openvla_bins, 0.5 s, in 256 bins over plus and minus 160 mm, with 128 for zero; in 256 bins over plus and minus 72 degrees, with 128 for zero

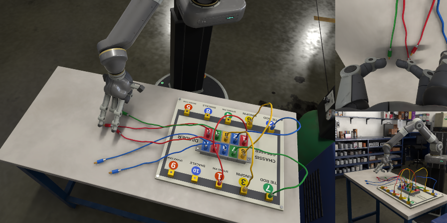R -181 -26 1041, 0 60 80, -40 73 -55, 22, tips 0 -24 158, 30 124 157, 0 22 160, -30 124 157. Base. Camera 919, 0 -56 -83

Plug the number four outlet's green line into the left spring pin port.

125 136 147 128 128 129 38 128 128 128 128 128 128 128 128 128 128 128 128 128 128 128
